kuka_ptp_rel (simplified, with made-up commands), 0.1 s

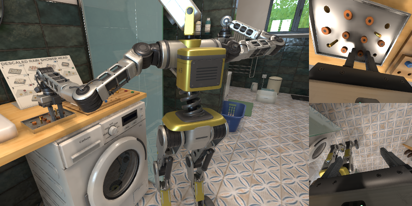R joints 149 88 -110 134 -60 116 -128, 241 -329 1130, 0 0 -100, 0 -100 0, 110. L joints -50 47 72 94 64 -103 3, 122 641 910, 0 0 -100, 66 -75 0, 27. Torso joints 431. Base. Camera -689 356 1257, 90 -23 -37, -25 -97 -2

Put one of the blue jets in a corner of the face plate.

L: PTP_REL {A1 -0.15, A2 0.29, A3 0.92, A4 0.26, A5 0.27, A6 -0.92, A7 0.12}
